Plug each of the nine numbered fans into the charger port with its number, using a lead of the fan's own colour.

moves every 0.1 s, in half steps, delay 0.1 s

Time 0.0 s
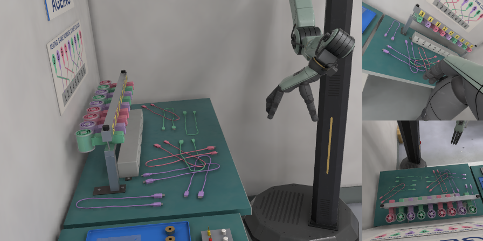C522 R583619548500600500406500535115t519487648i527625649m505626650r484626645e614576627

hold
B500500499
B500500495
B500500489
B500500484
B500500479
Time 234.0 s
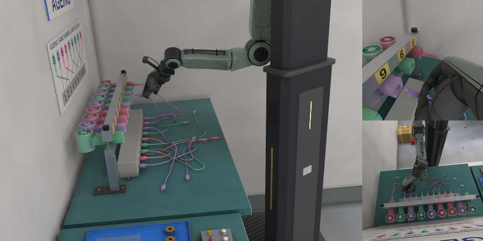C522 R449635664448585491490505599000t522547628i525565631m508554576r487551568e571587643

R498496501502502495500
R497492499505504485500
R495490498508504477500m500500501r500500501
R492488497508506473500
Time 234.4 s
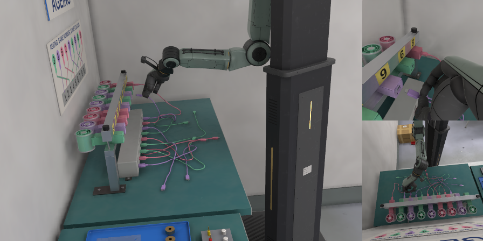C522 R449634664453588493492504600000t522547628i525565631m508554577r487551568e568587643

R492488497506506474500t501505498i501495497
R492488497507506475500i501494497m500500499r500500499
R496490500507504480500i501495497
Rt501506497
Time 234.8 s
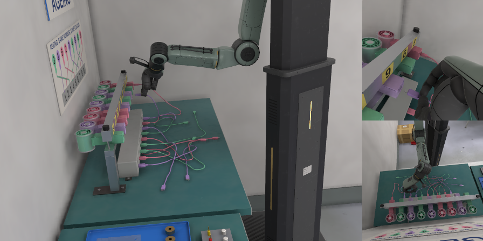C522 R448632664470595500496499600000t522547629i525565631m508554577r487551569e556586642

R500498500t501505498
Rt500504498i500496497
hold
R497500499498498501500i500496498m500500501r500500501
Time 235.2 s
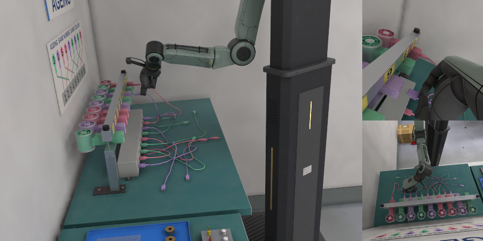C522 R448632664474597502497497600000t522547629i525565631m508554576r487551568e553585641

R493500499496496506500
R491500499497498508500
R491498499
R489498500
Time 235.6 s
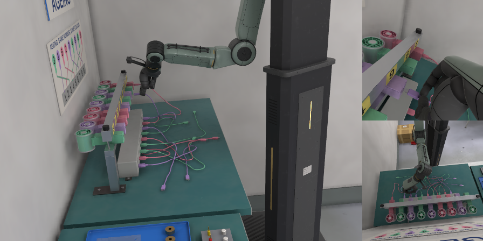C522 R446632664471596499495499600000t522547629i525565631m508554577r487551569e554586642

R488500498
R488500498502498499500
R485498495507498501500t502504498i501495497
R481498495510500502500t502505498i501494497m500500499r500500499
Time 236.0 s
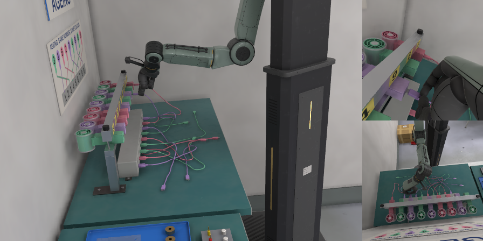C522 R445632664471596500495499600000t521547628i525565631m508554577r487551569e552585641

R477498492513500501500t502506497i501493496
R477500492513498501500
R482500493510498502500t502507496i502492495
R490498496501498502500t502508496
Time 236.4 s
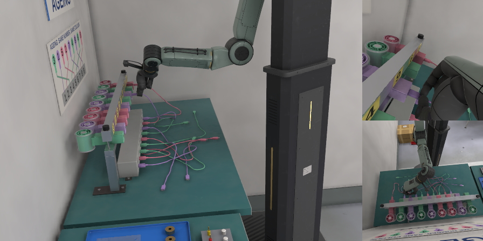C522 R443632663471595508495490599000t522547628i525565631m508554576r487551568e550585640

R496498500492500501500i502491495
R501498502489500500500
R503500501488498498500
R503498501
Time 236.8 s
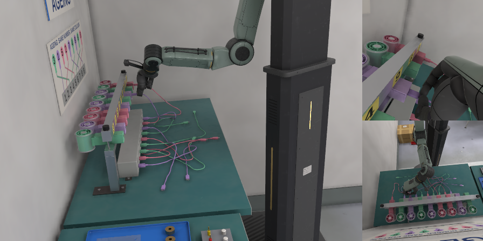C522 R444632663470595505495493600000t522547629i525566631m508554576r487551568e552585641

R503498501497500499500
Rt501505497i501494497m500501499r500501499
Rt501506496i501493496
Rt501507496
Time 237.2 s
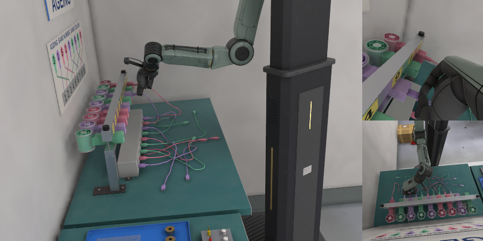C522 R444631663470596502495497600000t522547629i525565631m508554576r487551568e552585641

Rt500504498i500496498
Rt500501500i501500500m500499501r500499501
Rt500499500i500501500
hold
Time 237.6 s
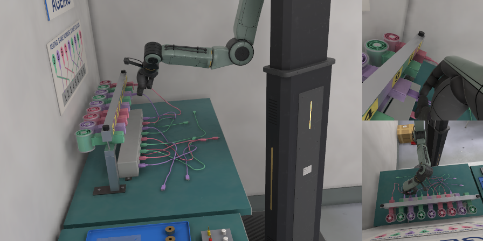C522 R444631663471596502495496600000t522547629i525565631m508554576r487552567e552585641

Rt500498500i500502500
Rt500497500i500504500m500499503r500499503
Rt500494500i499507500m500500507r500499506
Rm500500507r500499506
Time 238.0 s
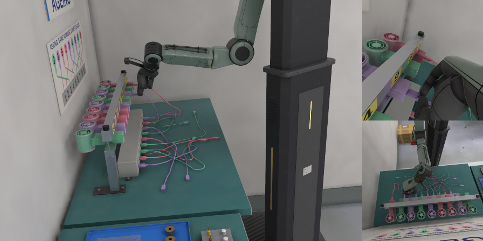C522 R444631663471596502495496600000t522545629i525568631m508553577r487551568e552585641

Rm500500507r500499507
Rm500499506r500499506
R502496499m499499505r500499505
R504488500
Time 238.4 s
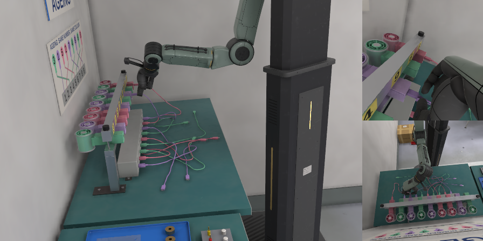C522 R444631663471596502495496600004t522540629i524573631m508553586r487549577e552585641

R510480502500494500500m500500502
R518478506500486500500
R529484512498476501500
R536496519498464501500
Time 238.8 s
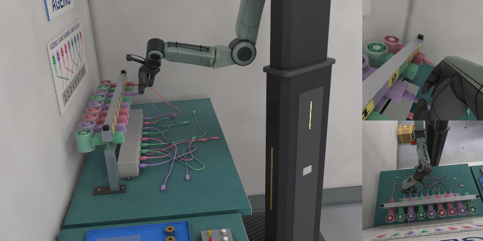C522 R446628664471596500490497599004t522540629i524573631m508552589r487549580e555586642

R542508523500456500500
R548514527500452500500
R551518528500450500500
R547518528500456500500
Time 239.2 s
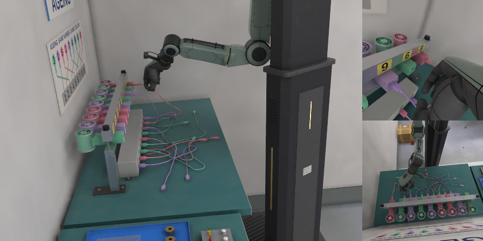C522 R455629668473596490459498591004t522540629i524573631m508552590r487549580e572588644

R541518526500460500500
R538520523500462500500
R538520523500464500500
R540520522500464500500
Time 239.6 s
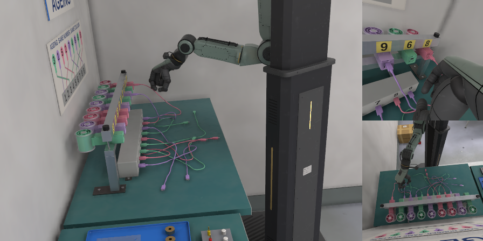C522 R465633674478596482432498573004t522540629i524573631m508552590r487549580e584587641

R538520523500464500500
R537520521500464500500
R537520521500464500500
R537522521500462500500
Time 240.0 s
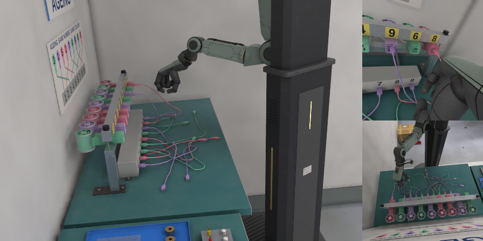C522 R473637678483596476415498552004t522540629i524573631m508552590r487549580e585587637

R537522521500460500500
R540524522501456497500
R543524525501452497500
R548528526499448498500
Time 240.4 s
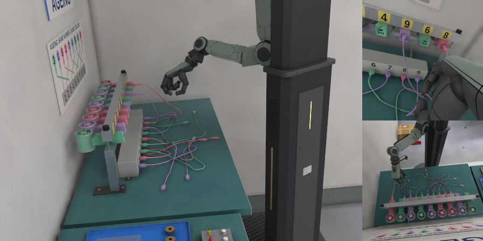C522 R482642683491596473403498524004t522540629i524573631m508552590r487549580e581587637

R548532527501442497500
R548532526501436497500
R546532522501436497500
R543532519501436497500
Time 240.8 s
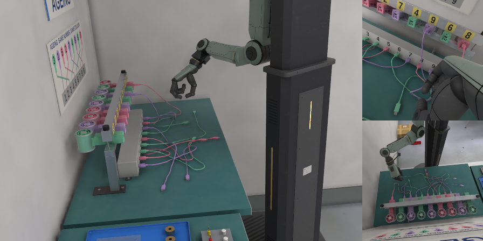C522 R493649688503596472402498481004t522540629i524573631m508552590r487549580e572587647

R539530516501436497500
R536528513501436497500
R530526509501436497500
R524524505502436495500
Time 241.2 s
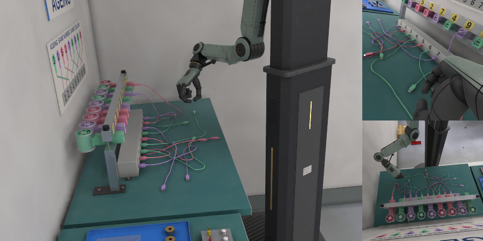C522 R502655692515596477421497438004t522540629i524573631m508552590r487549580e563586659

R518524501503436497500
R511522495501436497500
R504520490501436497500
R495516483502440499500
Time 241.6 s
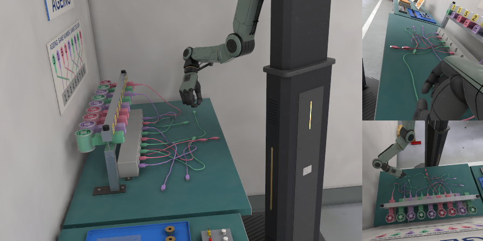C522 R507661693524596488459498409004t522540629i524573631m508552590r487549580e554583667

R485512476502448499500
R474508470502456499500
R464504461502462499500
R451502456500476500500
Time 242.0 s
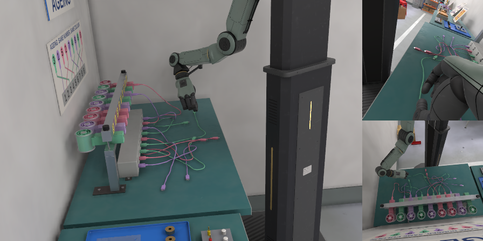C522 R504664688527596499499500400004t522540629i524573631m508552590r487549580e546581667

R440500449500490500500
R437502453
R445506458498500501500
R462514471
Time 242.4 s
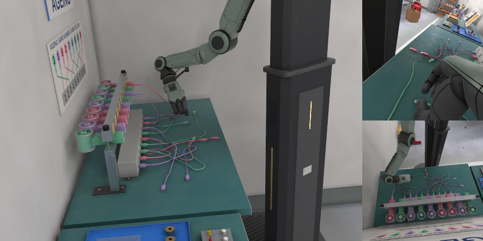C522 R492664678527596504511501401004t522540629i524573631m508552590r487549580e537578666

R480524484
R493522494
hold
hold
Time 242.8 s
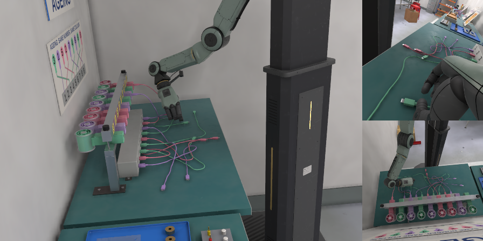C522 R487668674527596503511500401004t522540629i524573631m508552590r487549580e530575667

hold
R503514503
R507528506501502502500
R504528505
